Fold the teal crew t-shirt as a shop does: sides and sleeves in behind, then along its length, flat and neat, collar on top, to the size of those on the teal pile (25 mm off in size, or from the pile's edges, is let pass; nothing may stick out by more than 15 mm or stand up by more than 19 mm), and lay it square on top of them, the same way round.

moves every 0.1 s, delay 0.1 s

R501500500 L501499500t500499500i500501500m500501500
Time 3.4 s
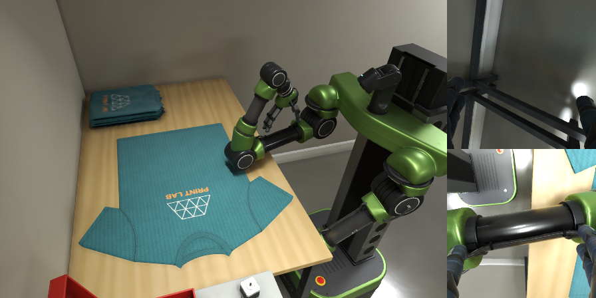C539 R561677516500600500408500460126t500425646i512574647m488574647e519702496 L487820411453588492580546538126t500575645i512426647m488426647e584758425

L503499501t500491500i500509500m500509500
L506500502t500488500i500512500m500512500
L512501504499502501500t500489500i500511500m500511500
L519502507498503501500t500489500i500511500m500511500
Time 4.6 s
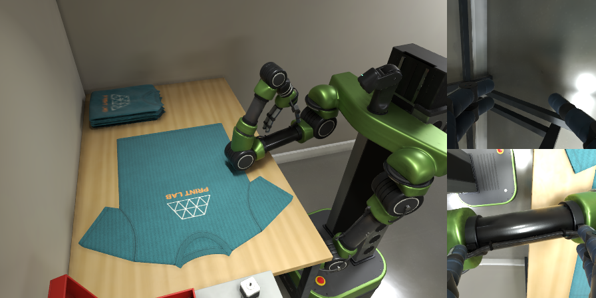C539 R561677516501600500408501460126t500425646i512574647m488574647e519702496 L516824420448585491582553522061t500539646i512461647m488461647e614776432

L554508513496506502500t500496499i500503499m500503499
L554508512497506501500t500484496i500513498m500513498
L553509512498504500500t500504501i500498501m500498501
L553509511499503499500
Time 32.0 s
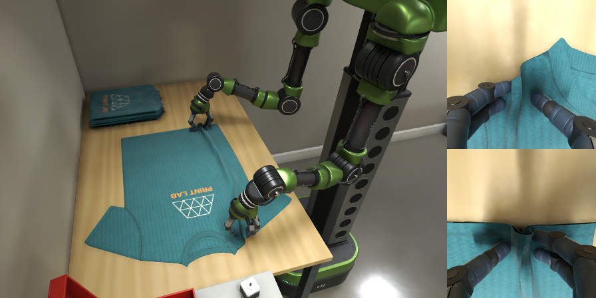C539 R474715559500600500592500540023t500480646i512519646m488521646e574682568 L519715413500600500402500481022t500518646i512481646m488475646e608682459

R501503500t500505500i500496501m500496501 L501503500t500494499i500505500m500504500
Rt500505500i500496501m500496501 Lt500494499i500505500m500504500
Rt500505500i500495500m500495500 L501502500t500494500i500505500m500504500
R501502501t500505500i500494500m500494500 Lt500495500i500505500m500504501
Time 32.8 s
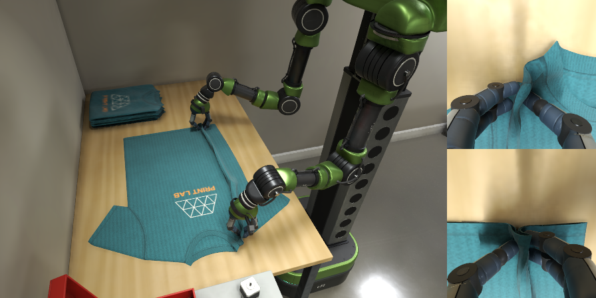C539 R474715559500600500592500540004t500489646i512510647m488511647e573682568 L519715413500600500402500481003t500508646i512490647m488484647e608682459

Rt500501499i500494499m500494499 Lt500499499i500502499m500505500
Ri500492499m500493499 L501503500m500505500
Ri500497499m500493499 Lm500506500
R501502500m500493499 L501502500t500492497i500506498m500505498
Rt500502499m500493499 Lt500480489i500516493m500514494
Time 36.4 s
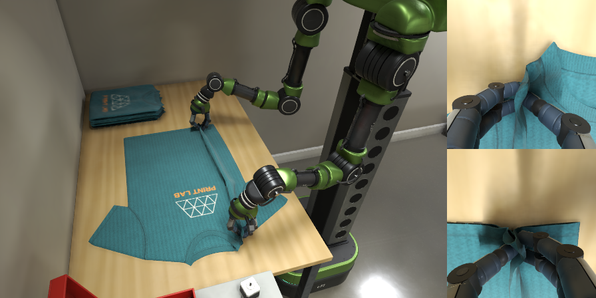C539 R474715559500600500592500540000t500490645i512504646m488504646e574682568 L519715413500600500402500481000t500507645i512490647m488489646e608682459

R496496499 L497496499
R493492498 L494492498500499500500
R490487497 L491486497m500523488
R488483497m500476486 L488482495
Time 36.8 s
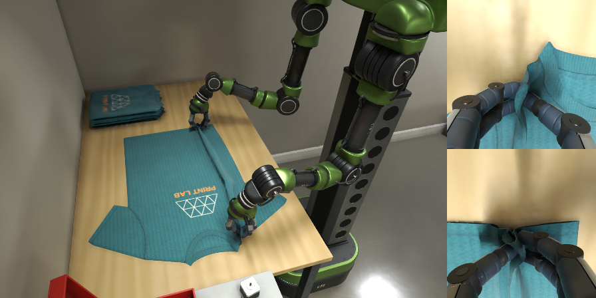C539 R473714559500600500592500540000t500490645i512504646m488504646e572682568 L518714413500600500402500480000t500507645i512490647m488490645e606682458

R485480496 L485480495
R483479496 L483479494
R482478495 L483479494
R482478495 L483478493
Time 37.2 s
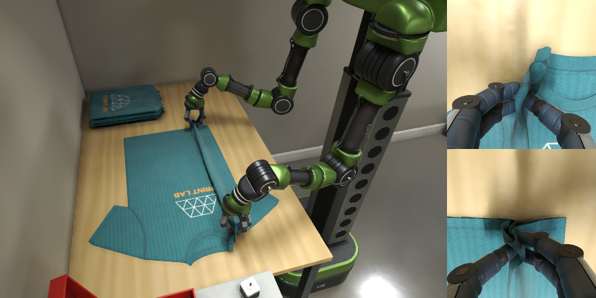C539 R468708557500600500592500540000t500490645i512504646m488504646e565681568 L512707411500600500402500480000t500507645i512490647m488490645e600681455

R482478494499500500500 L482478494
R482478495 L482478494
R482478495 L482478494
R482478495 L482478494
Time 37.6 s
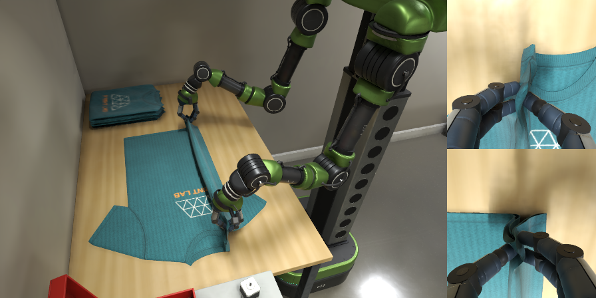C539 R461700555500600500592500540000t500490645i512504646m488504646e556679567 L506700409500600500402500480000t500507645i512490647m488490645e592679451

R481478494 L482478494
R481478494 L482479494
R481479494 L482479494
R482479495 L482479493
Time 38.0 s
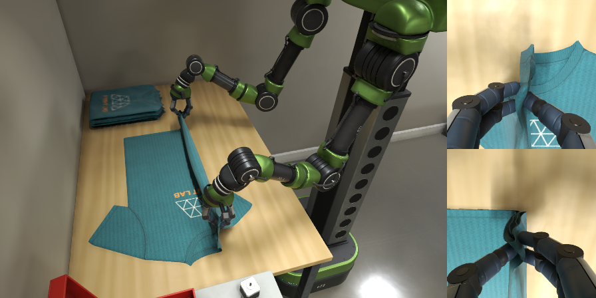C539 R454693553501600500592500540000t500490645i512504646m488504646e547676566 L499693406500600500402500480000t500507645i512490647m488490645e584676447

R482479495 L482479493
R481479494 L481479493
R481479494 L481479494i500528485
R481479494 L481479494
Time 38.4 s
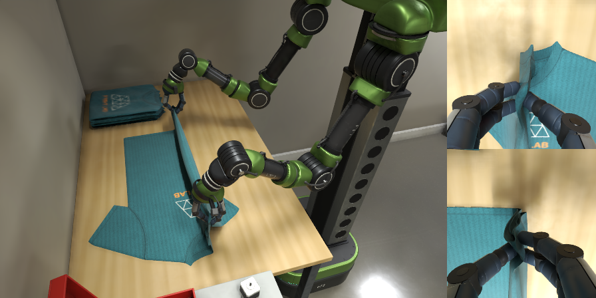C539 R446685551501600499592500540000t500490645i512504646m488504646e536671564 L491684404500600500402500480000t500507645i512490647m488490645e574671442

R481479494 L481479494
R480479494 L481479494
R481479495 L481479494
R481479495 L481479493
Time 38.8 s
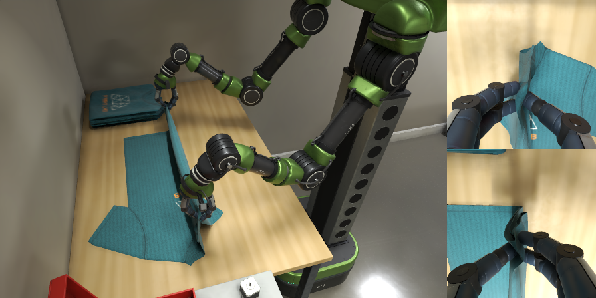C539 R439678548501600499592500540000t500490645i512504646m488504646e527666563 L484677402500600500402500480000t500507645i512490647m488490645e566666438

R481479494 L481480493
R480479494 L480480493
R480479494 L480480494
R480480494 L480480494
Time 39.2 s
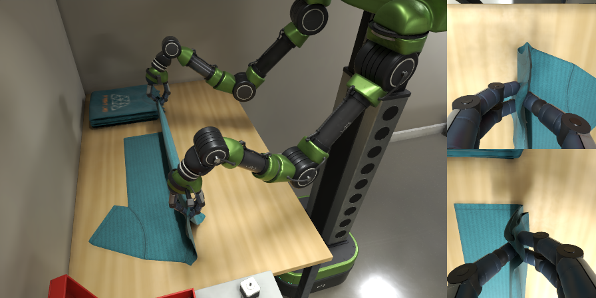C539 R432671546501600500592500540000t500490645i512504646m488504646e521661562 L477671399500600500402500480000t500507645i512490647m488490645e561661436

R480480493 L480480494
R480480493 L480480494
R480480493 L480480493
R480481494 L480481493
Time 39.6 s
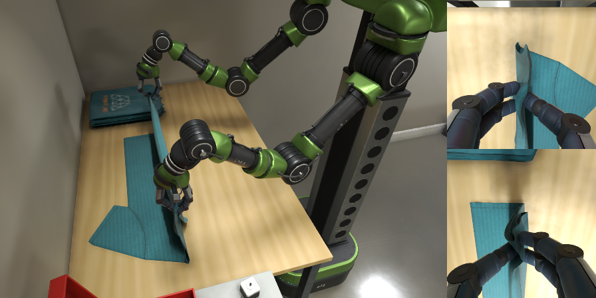C539 R424664543501600500592500540000t500490645i512504646m488504646e512652560 L469664397500600500402500480000t500507645i512490647m488490645e552652432

R481482494 L481482494
R482483495 L482483495
R485485495 L485486495
R488488496 L488488496
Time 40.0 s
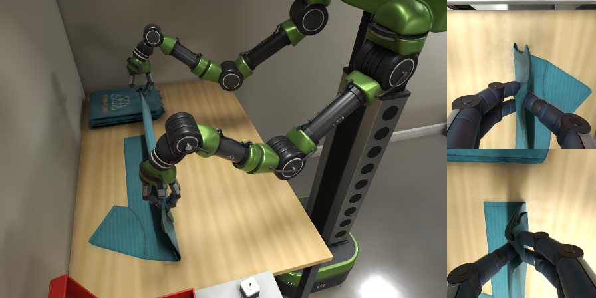C539 R417659541501600500592499540000t500490645i512504646m488504646e507646559 L462659395500600500402500480000t500507645i512490647m488490645e547647431

R492491497 L492492497
R495494499 L495494498
hold
hold
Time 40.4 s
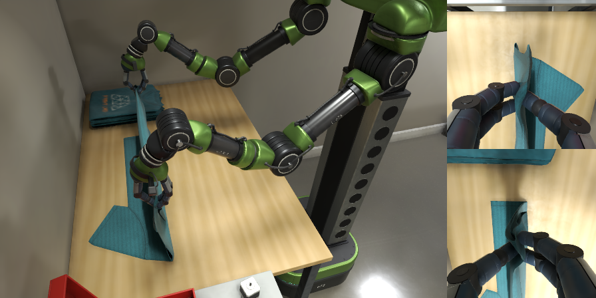C539 R413655540501600500592500540000t500490645i512504646m488504646e504642558 L458656393500600500402500480000t500507645i512490647m488490645e544642430

hold
hold
hold
hold
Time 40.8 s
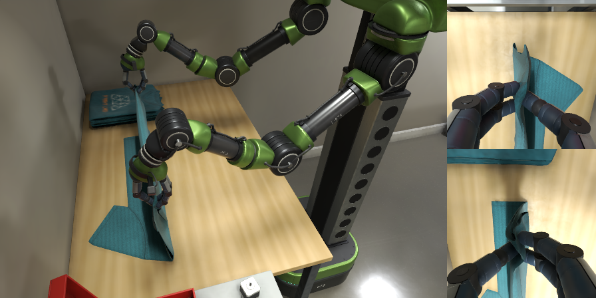C539 R413655540500600499592500540000t500490645i512504646m488504646e504642558 L458655393500600500402500480000t500507645i512490647m488490645e544642429

hold
hold
hold
hold
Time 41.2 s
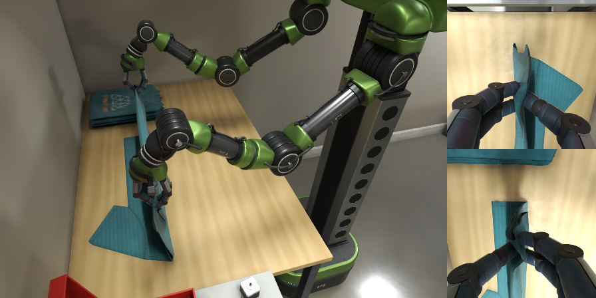C539 R413655540500600499592500540000t500490645i512504646m488504646e504642558 L458655393500600500402500480000t500507645i512490647m488490645e544642429

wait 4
R502499500 L502499501
R504500501 L504500501
R507502502500500501500 L507502502
R509504503 L509504503
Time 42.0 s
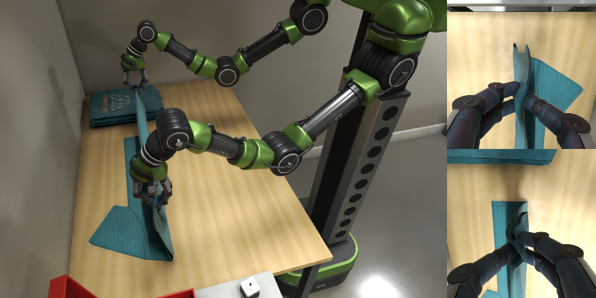C539 R413655540500600499592500540000t500490645i512504646m488504646e504642558 L458655393500600500402500480000t500507645i512490647m488490645e544642430

R512506504500500501500 L512506504500500501500
R514507505500500501500 L515507504
R517509505 L517509505500500502500
R518511506500500502500 L518510506
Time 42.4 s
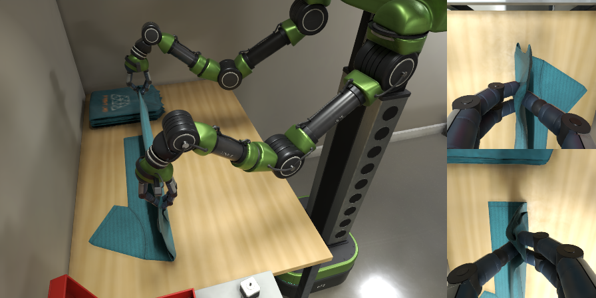C539 R418658542499600499592501540000t500490645i512504646m488504646e509648559 L463658395499600500402499480000t500507645i512490647m488490645e548648431

R519511506 L519511506
R519511506500500502500 L519511506500500501500
R519512506 L519512506500500502500
R518513506499500501500 L519512506
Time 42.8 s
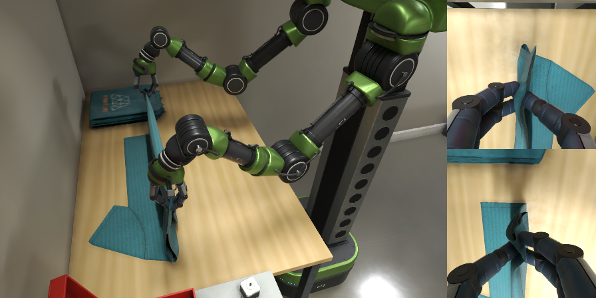C539 R424662543497600499592503540000t500490645i512504646m488504646e515655560 L469662397497600500402497480000t500507645i512490647m488490645e554655433

R518512506499500501500 L518512505499500501500
R518512506499500502500 L518512505499500501500
R518512506500500502500 L518512506499500502500
R518513506499500503500 L518513506499500503500
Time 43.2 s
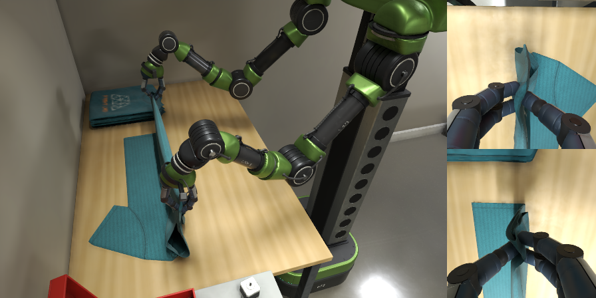C539 R430667545495600498592505540000t500490645i512504646m488504646e521661562 L475667399495600499402495480000t500507645i512490647m488490645e560661436

R518513505499500503500 L518513506499500504500
R518513505499500504500 L518513505499500504500
R517514505499500504500 L518513505499500504500
R517514506499500504500 L517514505499500504500
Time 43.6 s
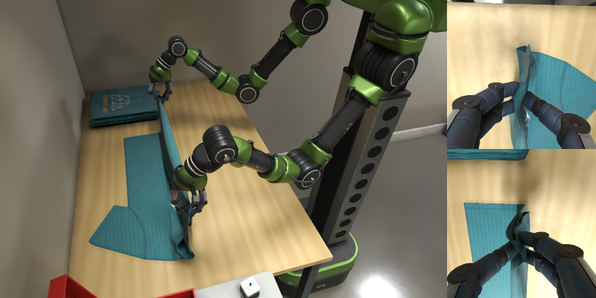C539 R436672547490600497591510540000t500490645i512504646m488504646e530667563 L481672401491600497403490480000t500507645i512490647m488490645e568667439

R517514506499500504500 L517514505499500504500
R517514506499500504500 L517514505499500503500
R517514505499500504500 L517514505499500503500
R516515505499500503500 L517515506499500504500
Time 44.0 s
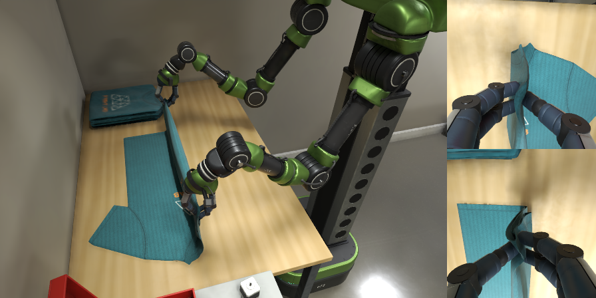C539 R441676549486599496591514540000t500490645i512504646m488504646e536671564 L486676402487599496403486480000t500507645i512490647m488490645e574671442

R516515505499500503500 L516515506499500504500
R516515506499500504500 L516515505499500504500
R517515506498500504500 L516515505499500504500
R516515505498500504500 L517515505499500504500
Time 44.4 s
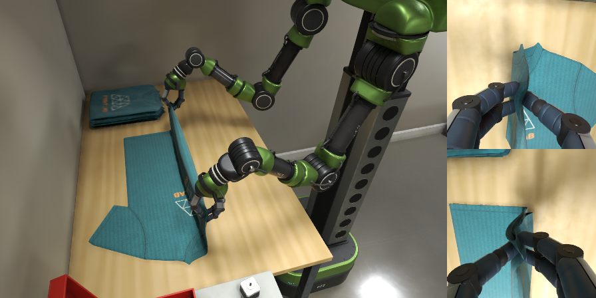C539 R446682551482598495590518539000t500490645i512504646m488504646e545676566 L491682404482598495404482480000t500507645i512490647m488490645e583676446

R516515505499500504500 L517515505499500504500
R516515505499500504500 L516515505499500504500
R516515505499500504500 L516515505498500504500
R516515505499500504500 L516515505498500504500
